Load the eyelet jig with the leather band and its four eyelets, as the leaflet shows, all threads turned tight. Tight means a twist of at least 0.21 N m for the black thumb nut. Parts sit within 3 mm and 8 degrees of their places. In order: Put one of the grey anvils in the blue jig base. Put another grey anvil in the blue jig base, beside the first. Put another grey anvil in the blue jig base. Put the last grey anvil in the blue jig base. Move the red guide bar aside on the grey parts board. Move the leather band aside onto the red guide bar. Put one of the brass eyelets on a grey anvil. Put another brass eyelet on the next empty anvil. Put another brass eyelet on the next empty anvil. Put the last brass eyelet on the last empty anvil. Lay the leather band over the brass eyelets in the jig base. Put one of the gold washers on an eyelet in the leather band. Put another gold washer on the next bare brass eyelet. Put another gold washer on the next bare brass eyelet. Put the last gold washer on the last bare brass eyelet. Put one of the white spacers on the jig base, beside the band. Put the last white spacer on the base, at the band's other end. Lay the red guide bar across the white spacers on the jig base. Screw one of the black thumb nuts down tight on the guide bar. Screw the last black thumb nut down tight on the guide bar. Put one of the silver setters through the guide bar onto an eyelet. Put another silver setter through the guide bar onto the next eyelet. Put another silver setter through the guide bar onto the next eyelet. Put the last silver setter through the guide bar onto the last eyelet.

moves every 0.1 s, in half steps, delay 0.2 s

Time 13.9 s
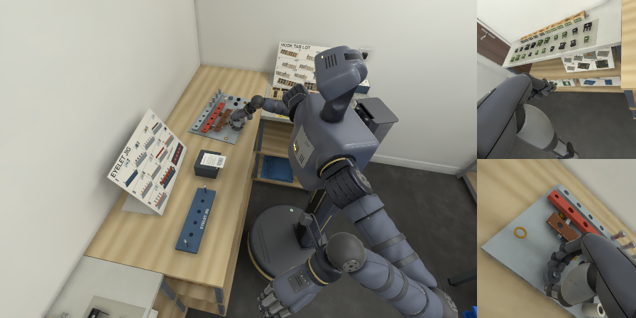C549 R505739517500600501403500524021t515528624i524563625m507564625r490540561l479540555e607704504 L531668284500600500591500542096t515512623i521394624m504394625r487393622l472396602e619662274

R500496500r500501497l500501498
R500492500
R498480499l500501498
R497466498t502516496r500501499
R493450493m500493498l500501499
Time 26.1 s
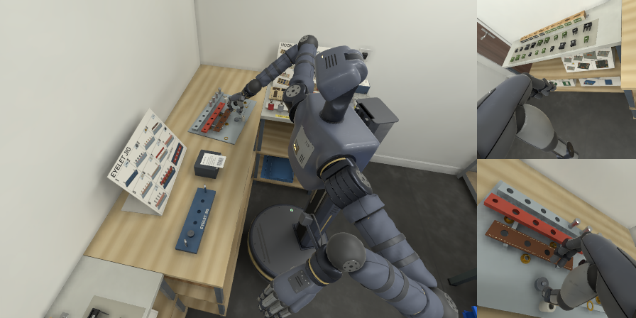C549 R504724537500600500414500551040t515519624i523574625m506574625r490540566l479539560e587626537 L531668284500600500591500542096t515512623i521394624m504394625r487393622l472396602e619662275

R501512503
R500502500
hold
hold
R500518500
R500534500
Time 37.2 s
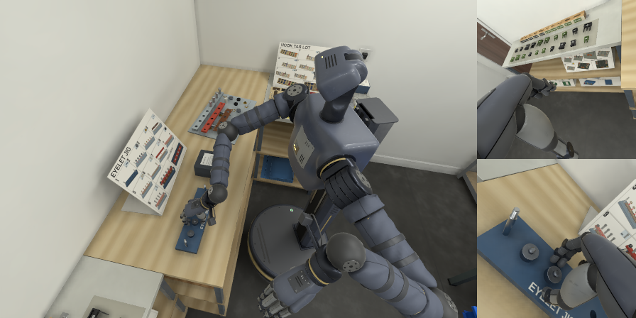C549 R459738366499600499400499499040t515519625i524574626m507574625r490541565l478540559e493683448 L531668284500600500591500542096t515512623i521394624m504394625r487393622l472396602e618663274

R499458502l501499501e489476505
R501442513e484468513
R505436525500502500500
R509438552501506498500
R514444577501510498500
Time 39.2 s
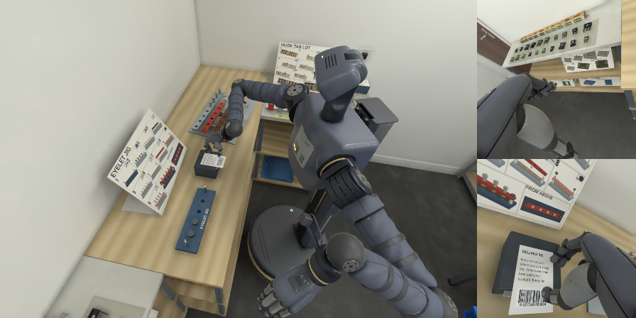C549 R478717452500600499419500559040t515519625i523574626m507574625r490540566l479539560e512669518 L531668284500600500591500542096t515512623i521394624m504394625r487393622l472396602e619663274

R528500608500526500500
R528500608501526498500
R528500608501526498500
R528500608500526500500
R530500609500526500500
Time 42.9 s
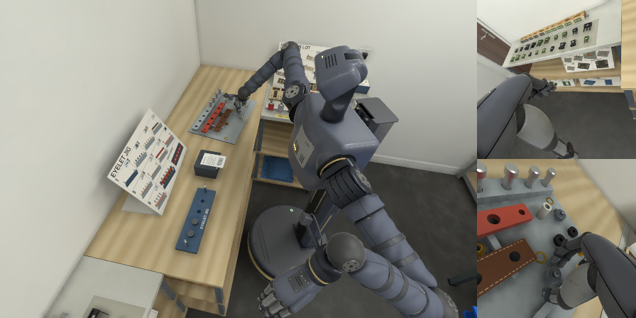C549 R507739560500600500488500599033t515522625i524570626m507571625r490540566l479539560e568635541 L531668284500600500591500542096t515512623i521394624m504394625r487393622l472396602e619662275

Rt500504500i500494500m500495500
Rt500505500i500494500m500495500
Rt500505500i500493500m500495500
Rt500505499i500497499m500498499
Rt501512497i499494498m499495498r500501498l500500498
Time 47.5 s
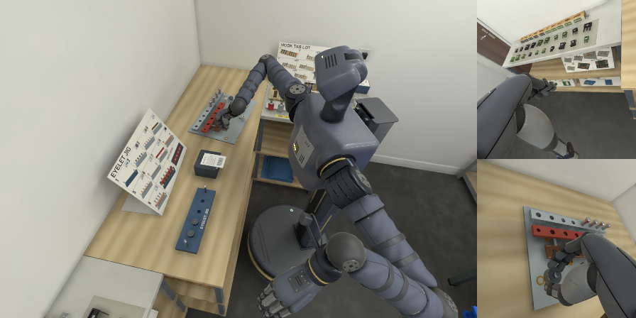C549 R485715485500600500438500579020t515529624i524562625m506565625r490542556l478542551e532652535 L531668284500600500591500542096t515512623i521394624m504394625r487393622l472396602e618663274

R473502390498476499500
R473500390498478499500
R474500391500478500500e415512419
R474498391499476502500e424504415
R473498390499476502500
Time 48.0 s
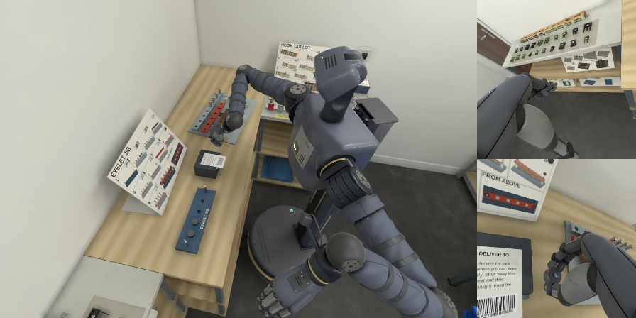C549 R477715452500600501422500563020t515529624i524562625m506565625r490542556l478542551e506657515 L531668284500600500591500542096t515512623i521394624m504394625r487393622l472396602e618663274

R476500390500476500500t503521494r500501500
R476500390498476499500
R477500391497476501500e458504412
R477498391499478502500e463500412
R477500391499478502500e469498407
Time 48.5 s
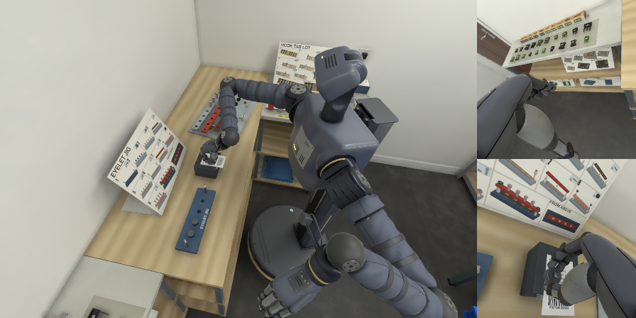C549 R470715423500600500410500544020t516529625i524562625m506564625r490543556l478542551e491659492 L531668284500600500591500542096t515512623i521394624m504394625r487393622l472396602e618662274

R477504391500476500500
R476508392500478500500
R478514396497482501500
R482524406497484501500e494510419
R486534423499488502500
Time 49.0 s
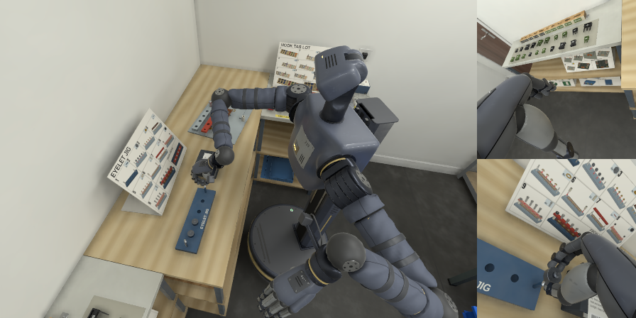C549 R464717393501600501403500525020t516529625i524562625m506564625r490543556l478542551e485660467 L531668284500600500591500542096t515512623i521394624m504394625r487393622l472396602e619662274

R487540443499494502500
R493544467
R496540485
R499524497
hold
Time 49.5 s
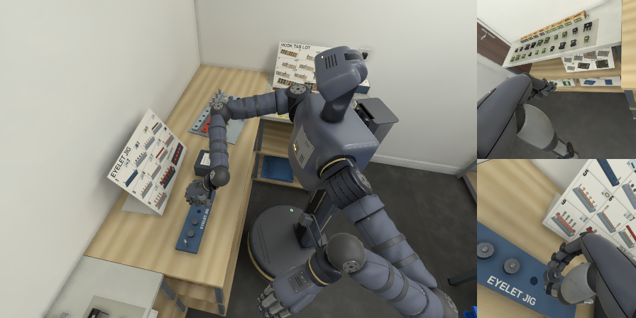C549 R462726380500600501402500520020t516528625i524562625m506564625r490543556l478542551e486666454 L531668284500600500591500542096t515512623i521394624m504394625r487393622l472396602e619662274

hold
R500500500
R500502500
R500512500
R500522500
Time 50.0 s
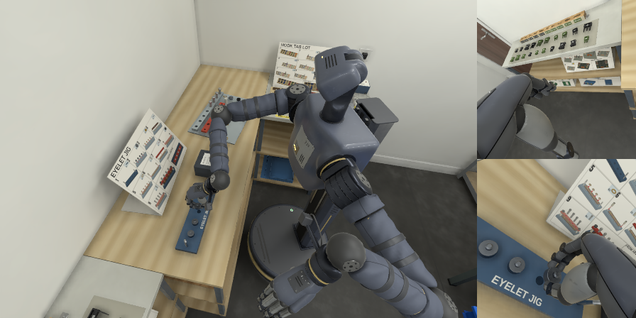C549 R462728379500600500402500520020t516528625i524562625m506564625r490543556l478542551e486667454 L531668284500600500591500542096t515512623i521394624m504394625r487393622l472396602e619662274

R500526500
R500526500
R502522501e501504498
R502516501
R500506500
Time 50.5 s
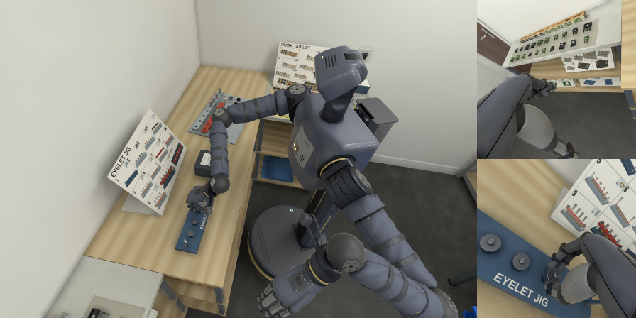C549 R462735379500600500402500520020t516528625i524562625m506564625r490543556l478542551e487670454 L531668284500600500591500542096t515512623i521394624m504394625r487393622l472396602e619663274

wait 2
R500500500
R500502500
R502504501
R501506503
R499506502
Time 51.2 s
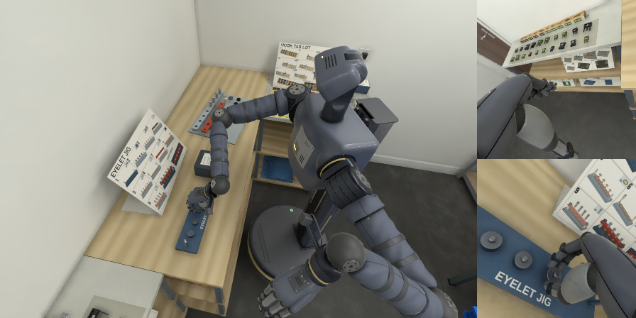C549 R462736379500600500402500520020t516528625i524562625m506564625r490543556l478542551e487670453 L531668284500600500591500542096t515512623i521394624m504394625r487393622l472396602e618663274

R500506500
R500508500
R500508500
Rt501521493i498489497
hold
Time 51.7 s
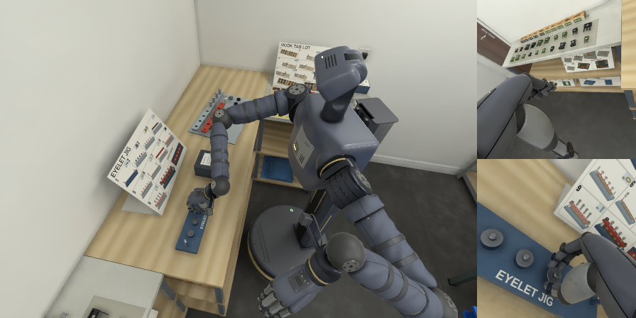C549 R462738379500600500402500520020t516528625i524562625m506564625r490543556l478542551e488671453 L531668284500600500591500542096t515512623i521394624m504394625r487393622l472396602e618663274

hold
Rt501511497i499495498m500495498
Rt501500500i500500499m500499500
Rt500499500i500502500m500501500
Rt500497500i500503500m500503500
Rt500497500i500504500m500504500
Rt500493500i500510500m500508500r500499502l500499501
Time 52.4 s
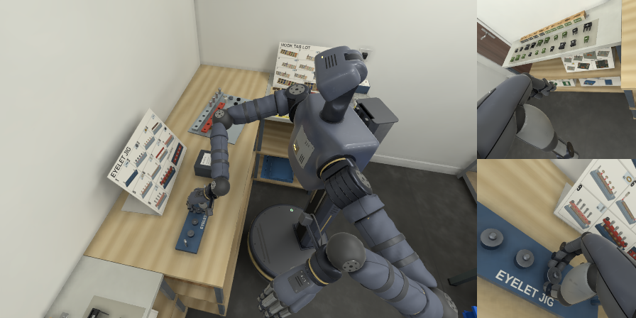C549 R462739379500600500402500520025t516526625i524565626m506567625r490543556l478542551e488671453 L531668284500600500591500542096t515512623i521394624m504394625r487393622l472396602e618663274

Rt500493500m500507500r500498504l501497503
Rr500499503l500499504
Rr500499506l500499503
Rt499500500l500499506
Rr500499505
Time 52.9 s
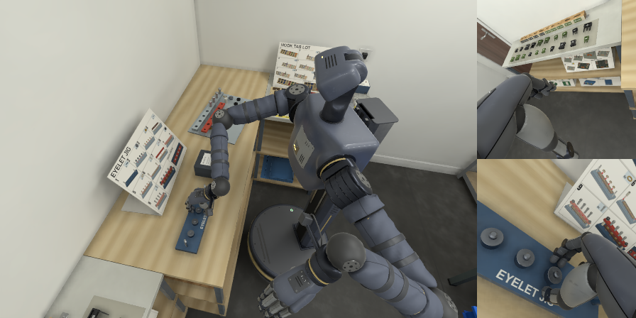C549 R462739379500600500402500520041t515519625i524574626m507574625r490541562l478540555e488671453 L531668284500600500591500542096t515512623i521394624m504394625r487393622l472396602e618663274

Rt500501500r500500502
Rr500500502
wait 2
R500496500
R500484500
R500468500
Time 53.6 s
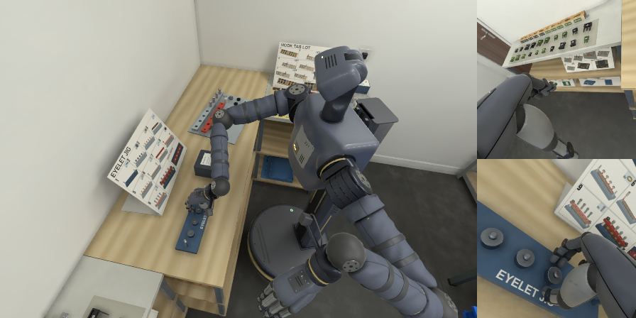C549 R462738379500600500402500520040t515519625i524574626m507575625r490540566l478539559e488671453 L531668284500600500591500542096t515512623i521394624m504394625r487393622l472396602e618663274

R501452506
R503440514
R505436535500502500500e490460537
R509440562500506500500
R514452584500512500500
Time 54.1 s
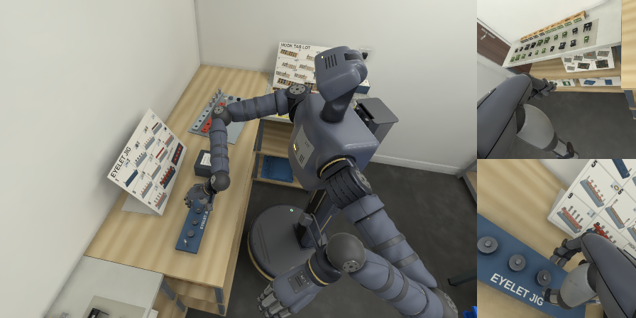C549 R462725383500600500402500521040t515519625i524574626m507575625r490541566l478539559e486665458 L531668284500600500591500542096t515512623i521394624m504394625r487393622l472396602e619662274

R515466599501516498500
R516480605501520498500e511488584
R517490608501524498500e516492583
R517496608501526498500e522498585
R516500609501526498500e528498584
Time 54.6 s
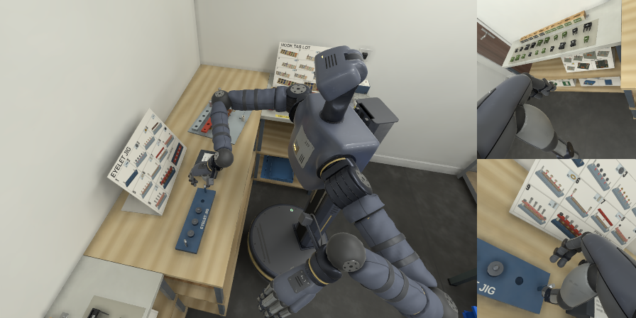C549 R466717408500600500407500536040t515519625i524574626m507575625r490540566l478539559e487660480 L531668284500600500591500542096t515512623i521394624m504394625r487393622l472396602e619662275

R517500610500526500500e534494586
R517500610502526501500e540494584
R517500608503526499500e544492585
R517500608501526498500
R517500608501526498500
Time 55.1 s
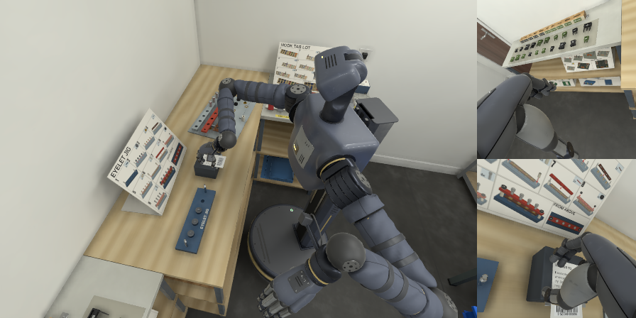C549 R470717435499600500416500555040t515519625i524574626m507575625r490541566l478539559e497659503 L531668284500600500591500542096t515512623i521394624m504394625r487393622l472396602e619662275

R517500608500524500500
R517500608500524500500
R517500608500526500500e574478569
R517500608503526499500
R517500608503524499500
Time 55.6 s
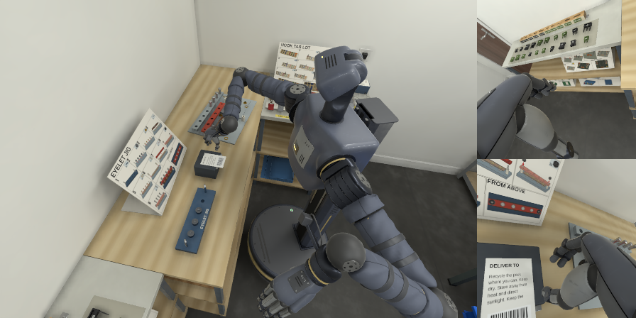C549 R475717467500600499433500574040t515519625i524574626m507575625r490541566l478539559e516656524 L531668284500600500591500542096t515512623i521394624m504394625r487393622l472396602e619662274

R517500608500524500500
R518498609500526500500
R518500609500526500500
R517500608500524500500
R517500608502526501500
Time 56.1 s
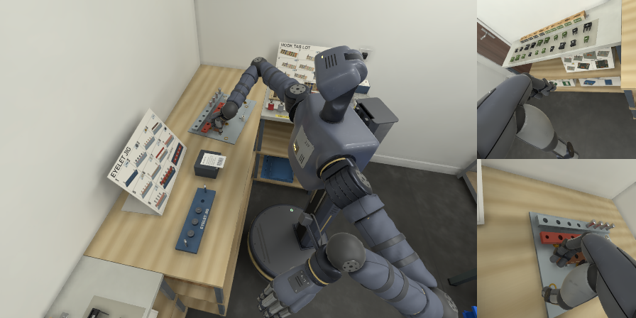C549 R479717493500600500450500587040t515519625i524574626m507575625r490540566l478539559e539651537 L531668284500600500591500542096t515512623i521394624m504394625r487393622l472396602e619662275

R517498608502526501500
R517498608500526500500
R517500608500524500500
R517500608500524500500e549492506
R517500608503526499500e540498505
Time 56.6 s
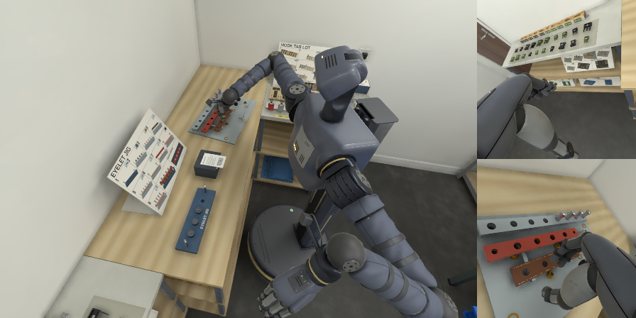C549 R484717525500600500474500597040t515519625i524574626m507575625r490540566l478539559e557646542 L531668284500600500591500542096t515512623i521394624m504394625r487393622l472396602e619662275

R517498608502526501500
R517498608500526500500
R517500608500524500500
R517500608502524501500
R517500608502524501500
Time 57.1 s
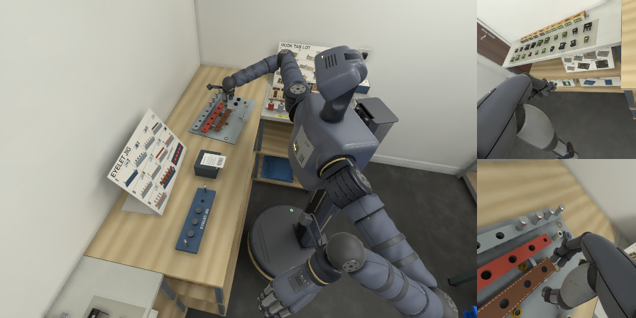C549 R488717551500600499495501600040t515519625i524574626m507575625r490541566l478539559e566645542 L531668284500600500591500542096t515512623i521394624m504394625r487393622l472396602e619662275

R517504608500524500500
R516510605501522498500
R513516598503518499500
R511522584502512501500
R512530568502506501500
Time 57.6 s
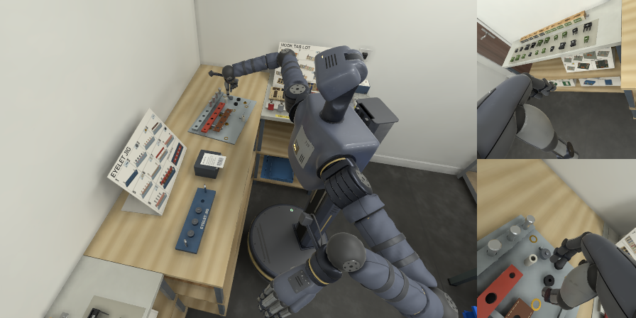C549 R492718580500600500517500599040t515519625i524574626m507575625r490541566l478539559e564645542 L531668284500600500591500542096t515512623i521394624m504394625r487393622l472396602e619662275

R509536547
R504538527
R499530512
hold
R500502500500502500500
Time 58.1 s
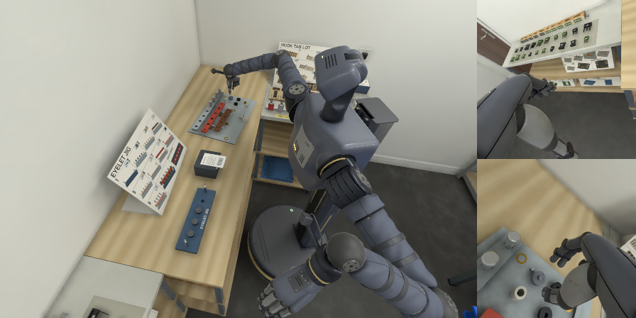C549 R494728594500600500521500598040t515519625i524574626m507575625r490541566l478539559e558646542 L531668284500600500591500542096t515512623i521394624m504394625r487393622l472396602e619662275

hold
hold
R500516500
R500534500
R501542498
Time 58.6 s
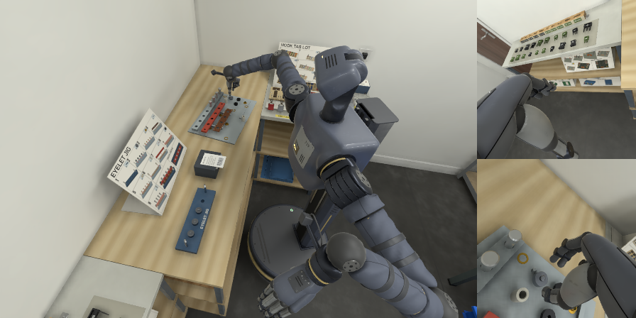C549 R494729594500600500521500598040t515519625i524574626m507575625r490541566l478539559e558647542 L531668284500600500591500542096t515512623i521394624m504394625r487393622l472396602e619662275

R500540500
R500534500
R502524501
R503512499
R501504498
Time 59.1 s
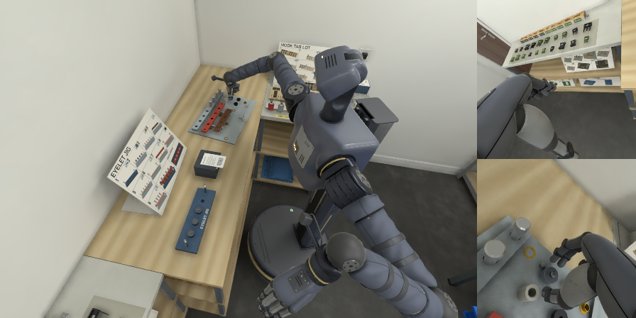C549 R494738594500600500521500598040t515519625i524574626m507575625r490541566l478539559e553649541 L531668284500600500591500542096t515512623i521394624m504394625r487393622l472396602e619662275

hold
hold
Rt500506500i500494500m500495500
hold
Ri500494500m500495500
Rt500505500i500494500m500495500
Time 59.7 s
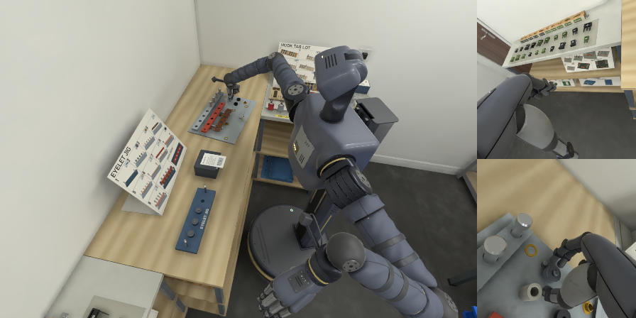C549 R495739594500600500521500598032t515523625i524570626m507571625r490541566l478539559e553649541 L531668284500600500591500542096t515512623i521394624m504394625r487393622l472396602e619662275

Rt500505500i500494500m500495500
Rt500505500i500493500m500495500
Rt500500499i499498500m500495500
Rt500505499i499496499m500498499
Rt501513497i499493498m500496498r500500498l501500498
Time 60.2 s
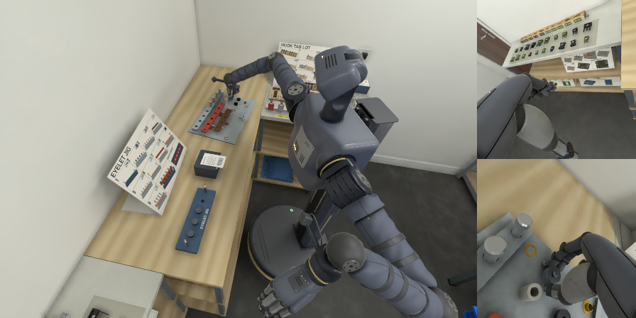C549 R495739594500600500521500598023t515527625i524564626m507565626r490541566l478539559e553649541 L531668284500600500591500542096t515512623i521394624m504394625r487393622l472396602e619662275

Rt502521494i499490497m499494497r500500497
Rt502516495i499492497l501501497
Rt502516495i498491497r500500497
Rt501515496m500493497r500500497l501501498
Rl500500498
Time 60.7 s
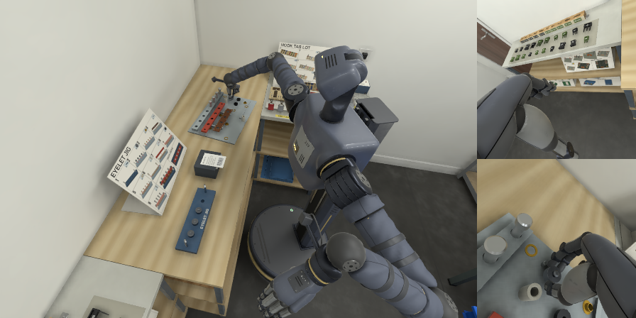C549 R495739594500600500521500598020t515529624i524563626m506565625r490541563l479540556e553649541 L531668284500600500591500542096t515512623i521394624m504394625r487393622l472396602e619662275

Rr500500497l500500498
R500496500
R500492500r500501497l500501498
R500482500
R499468497
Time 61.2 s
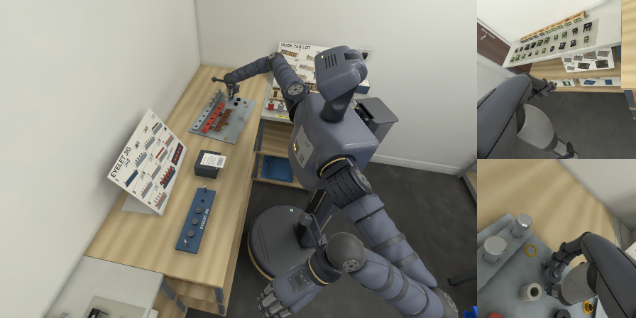C549 R495739594500600500521500598020t515529624i524563626m506564625r490541559l479540554e553649541 L531668284500600500591500542096t515512623i521394624m504394625r487393622l472396602e619662274

R500452493500498500500t502515496r499501498l500501498
R497440486500496500500t502517495i498490497m500492497e537492506
R494434469500492500500t503519494i498489497e543492505
R492432447500488500500t503521493i498488496m500491496r500501499e545494504
R490440426500482500500
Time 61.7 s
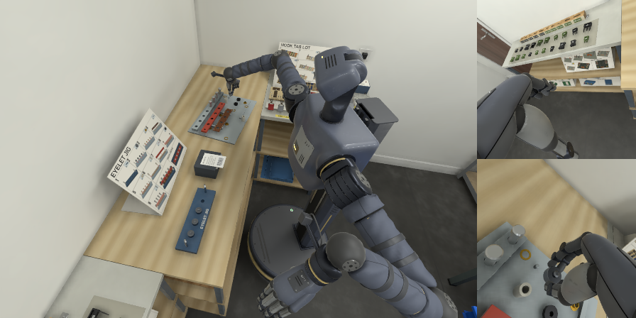C549 R494724589500600500517500599020t515529624i524563626m506564625r490542556l478542551e561646542 L531668284500600500591500542096t515512623i521394624m504394625r487393622l472396602e618663274

R487456409500474500500
R484470398500468500500m500491497
R483484392498466499500
R483494392498466499500
R483500392498466499500
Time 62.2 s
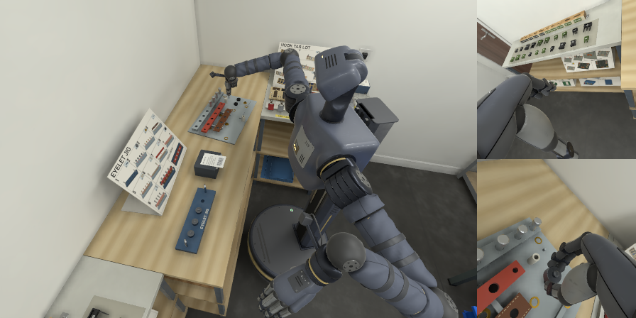C549 R490715566500600501494499600020t515529624i524563626m506564625r490543556l478542551e570644542 L531668284500600500591500542096t515512623i521394624m504394625r487393622l472396602e619662274

R484500391500466500500e497504501
R483500390500466500500e492508502
R482500391498466499500
R483502392498466499500
R483502392498466499500
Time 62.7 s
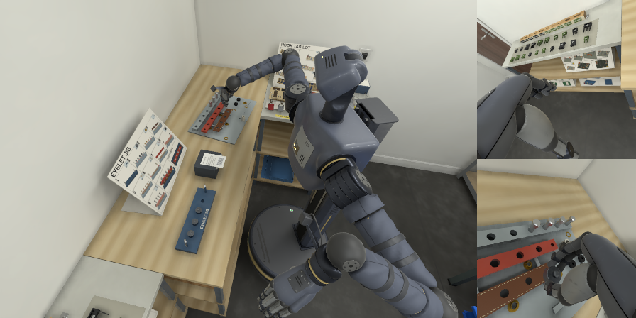C549 R486715534500600501460499592020t515529624i524563626m506564625r490543556l478542551e568645542 L531668284500600500591500542096t515512623i521394624m504394625r487393622l472396602e619662274

R484500391497466501500
R484500391497466501500
R483500392500466500500
R483500392500466500500
R482500391500464500500
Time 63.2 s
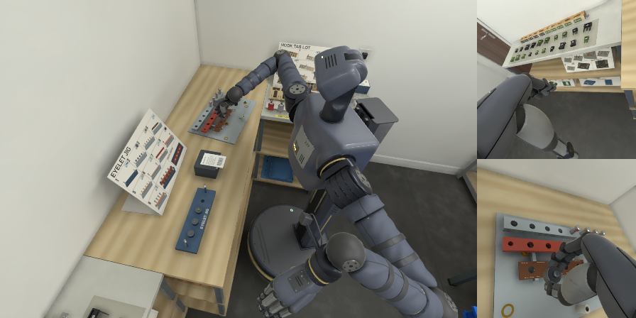C549 R482715508500600501436499577020t515529624i524563626m506565625r490543556l478542551e556647542 L531668284500600500591500542096t515512623i521394624m504394625r487393622l472396602e618662274

R483500392498464499500
R484500391498466499500
R484500391500466500500e417516473
R483500392500466500500e415516465
R483498392500466500500e415516457
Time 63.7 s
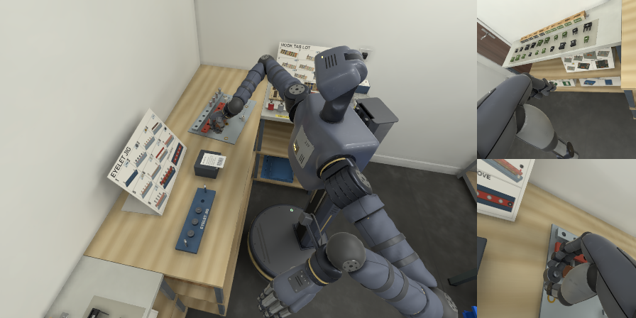C549 R477715479500600501415500552020t515529624i524563626m506564625r490543556l478542551e536652536 L531668284500600500591500542096t515512623i521394624m504394625r487393622l472396602e619662274

R484500391498466499500e417516451
R483500392497466501500e421514445
R483500392499466502500e424510441
R483498392500466500500
R484498391500466500500
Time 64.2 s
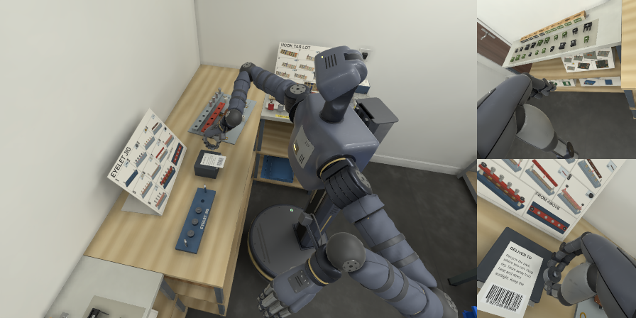C549 R473715450500600500403500523020t515529624i524563626m506564625r490543556l478542551e514656523 L531668284500600500591500542096t515512623i521394624m504394625r487393622l472396602e619662274

R484500391498466499500
R483500392498466499500
R483502392499466502500e449504429
R485506393499466502500e454502425
R484512398499470502500e461508426
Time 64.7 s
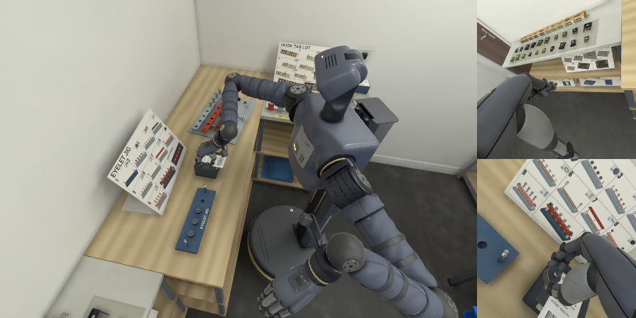C549 R468715420500600501400500491020t515529624i524563626m506564625r490543556l478542551e497658503 L531668284500600500591500542096t515512623i521394624m504394625r487393622l472396602e619662274

R485520403499478502500e466514424
R488530417498484499500
R490538436498490499500
R494542459499496502500
R497542479499498502500
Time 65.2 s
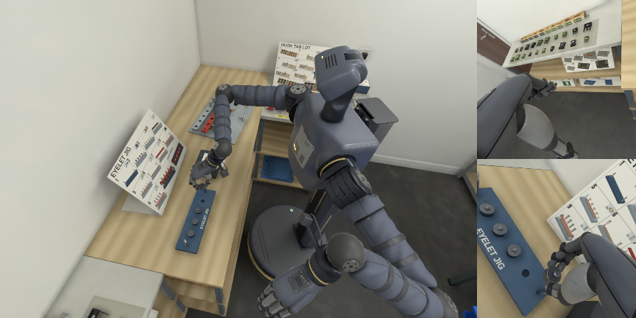C549 R465722396501600501404501472020t515529624i524563626m506564625r490543556l478542551e489663484 L531668284500600500591500542096t515512623i521394624m504394625r487393622l472396602e619662275

R498530492
R499514497
hold
hold
hold
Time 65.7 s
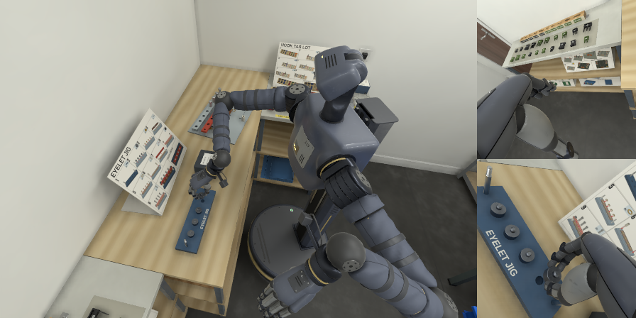C549 R465728393500600500404500471020t515529624i524563626m506564625r490543556l478542551e489667481 L531668284500600500591500542096t515512623i521394624m504394625r487393622l472396602e619662275

R501516503
R501534503
R502538501e502514497
R503528499
R500514500
hold
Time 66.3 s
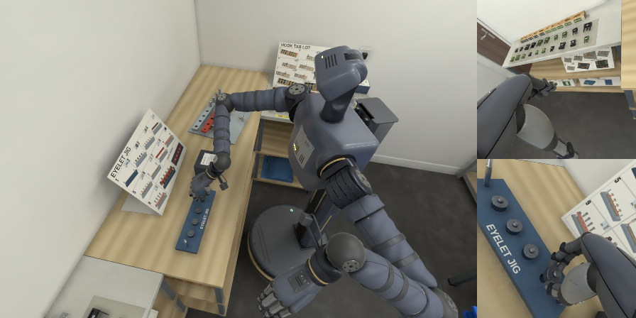C549 R465735393500600500404500471020t515529624i524563626m506564625r490543556l478542551e490670480 L531668284500600500591500542096t515512623i521394624m504394625r487393622l472396602e618663274

hold
hold
R500500500
R501502498
R501504498
R500506500
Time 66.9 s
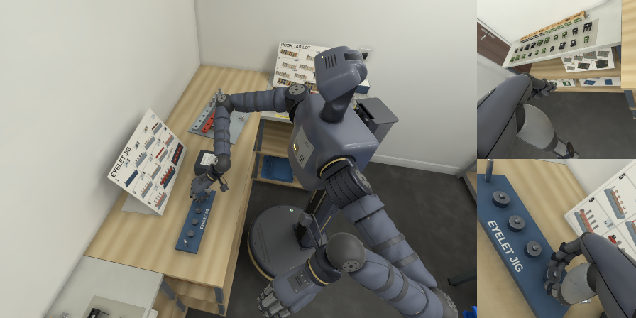C549 R465736393500600500404500471020t515529624i524563626m506564625r490543556l478542551e490670480 L531668284500600500591500542096t515512623i521394624m504394625r487393622l472396602e618663274

R500506500
R500506500
R500506500
R500508500
hold
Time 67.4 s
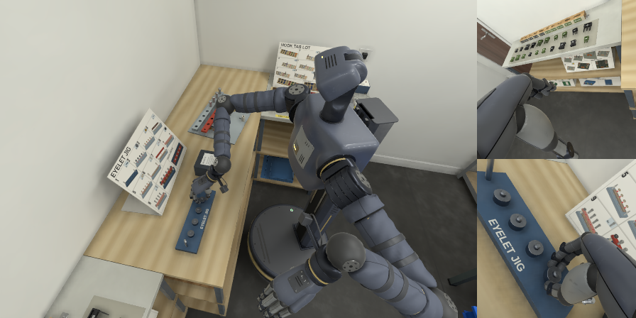C549 R465738393500600500404500471020t515529624i524563626m506564625r490543556l478542551e490671480 L531668284500600500591500542096t515512623i521394624m504394625r487393622l472396602e618663274

hold
Rt503516496i498491497m500492497
Rt501505499i499497499m500497499
Rt500499500i500501500m500501500
Rt500498500i500502500m500502500
